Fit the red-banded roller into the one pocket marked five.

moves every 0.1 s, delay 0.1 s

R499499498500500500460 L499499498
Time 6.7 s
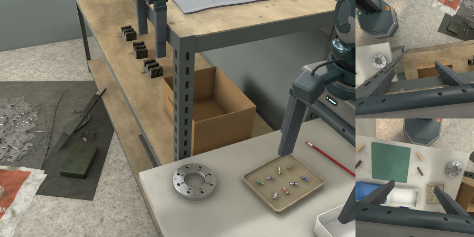C539 R550599334500600500461500592128e550546249 L482599448500600500461500592128e397523436

R500502500500503500460
R501506504500507500460
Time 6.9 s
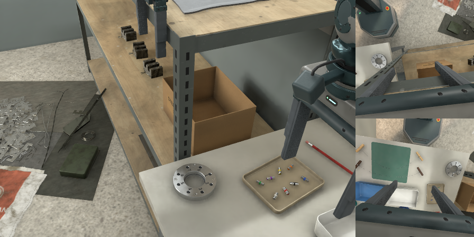C539 R550599334500600500461500592095e550546249 L482599448500600500461500592128e397523436

R504514511500515500460
R507523519500524500460
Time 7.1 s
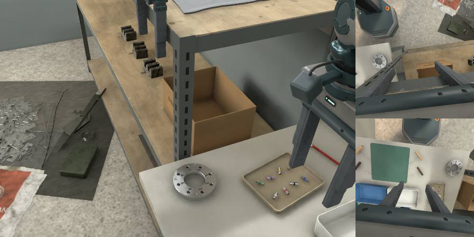C539 R551600335500600500465500594056e550546250 L481599448500600500461500592128e397523436

R509532526500533500469
R510537531500538499500
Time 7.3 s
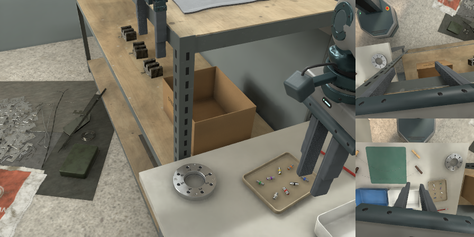C539 R552604338500600500479500598017e550547253 L481599448500600500461500592128e397523436

R511540533501541499500
R512540533501542499500
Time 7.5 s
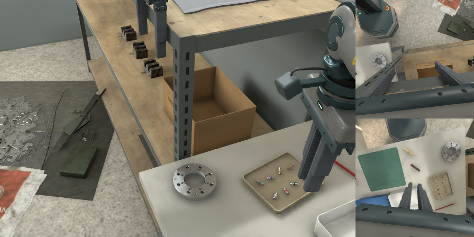C539 R554610343500600499501501600017e549550257 L482599448500600500461500592128e397523436

R512541533501542499500
R512540533501542499500
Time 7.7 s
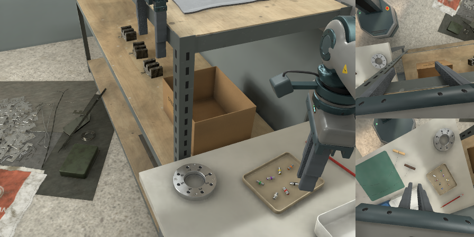C539 R556619350500600499530501595017e548555266 L481599448500600500461500592128e397523436

R512541534501542499500
R512541534501543499500
